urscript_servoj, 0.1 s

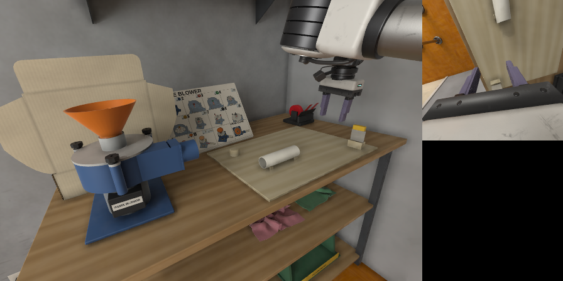R joints -12 104 94 88 -98 -85 -162, 742 -299 169, 11 0 -99, 99 -5 11, 58. Torso joints 642. Base. Camera 359 353 362, 84 -41 -36, -46 -88 -9
servoj([-0.2114, 1.8131, 1.6482, 1.5301, -1.7133, -1.4760, -2.8333])
rq_move(120)
set_torso([0.642])
set_base([0.000, 0.000, 0.0000])

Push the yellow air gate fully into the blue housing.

servoj([-0.0622, 1.7798, 1.6708, 1.3839, -1.7220, -1.4933, -2.8510])
set_torso([0.641])
